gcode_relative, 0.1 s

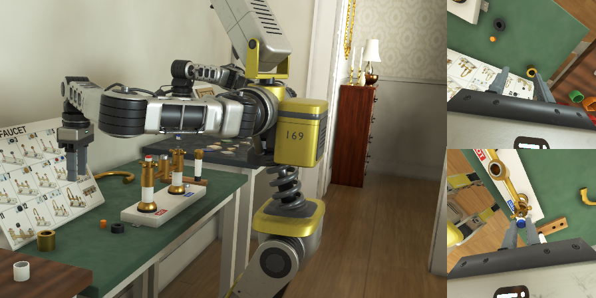R 349 -122 227, 0 0 -100, 97 -26 0, 18. L 425 312 182, 0 0 -100, -25 97 0, 51. Base. Camera -290 1269 502, 32 -92 -20, -94 -34 6

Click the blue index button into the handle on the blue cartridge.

T1 G91 G1 X0.2 Y0.6 Z-3.0 A0.0 B0.0 C0.0 S0.7
